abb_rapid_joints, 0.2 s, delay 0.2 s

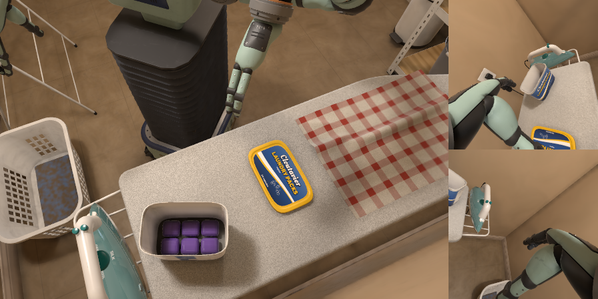R joints 140 48 -89 102 -114 97 -126, 467 1 1169, 0 0 -100, 100 0 0, 81, tips 13 -10 103, 18 89 104, 3 90 105. L joints -8 96 61 115 134 -113 66, 380 414 1157, 0 0 -100, -100 1 0, 81, tips 12 31 90, 18 -109 90, 3 -110 91. Torso joints 199. Camera 712 513 1600, -40 -18 -90, -37 93 -2
T_ROB_R: MoveAbsJ [140.3,48.0,-88.5,102.2,-113.9,97.2,-125.5], vmax, fine, tool0;
T_ROB_R: g_MoveTo 80.6;
T_ROB_R: Set_thumb [12.6,-10.3,103.3];
T_ROB_R: Set_index [17.8,89.0,104.3];
T_ROB_R: Set_middle [3.4,89.6,105.3];
T_ROB_L: MoveAbsJ [-7.9,96.0,60.6,115.0,134.4,-113.2,65.8], vmax, fine, tool0;
T_ROB_L: g_MoveTo 80.6;
T_ROB_L: Set_thumb [12.5,30.6,89.7];
T_ROB_L: Set_index [17.8,-109.0,90.3];
T_ROB_L: Set_middle [3.3,-110.0,91.4];
Set_torso [199.4];

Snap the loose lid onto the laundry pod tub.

T_ROB_R: MoveAbsJ [140.3,47.8,-88.5,102.0,-113.9,97.3,-125.6], vmax, fine, tool0;
T_ROB_L: MoveAbsJ [-5.2,87.5,53.2,112.2,131.5,-108.4,44.6], vmax, fine, tool0;
T_ROB_L: Set_thumb [12.6,23.9,94.4];
T_ROB_L: Set_index [17.8,-104.0,93.5];
T_ROB_L: Set_middle [3.3,-107.0,92.9];
